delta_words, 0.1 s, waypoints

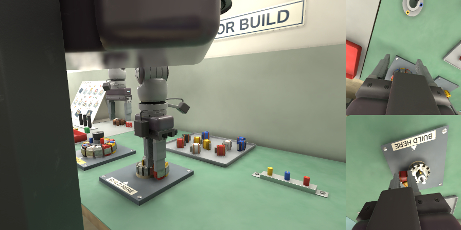R -49 203 479, 0 100 0, -68 0 73, 23. L -225 149 844, 0 100 0, 91 0 -41, 71. Base. Camera 259, 0 17 99, 100 2 0

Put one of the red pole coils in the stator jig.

R right 0 ccw 1 close 9 L right 1 tipaway 0 B500500501
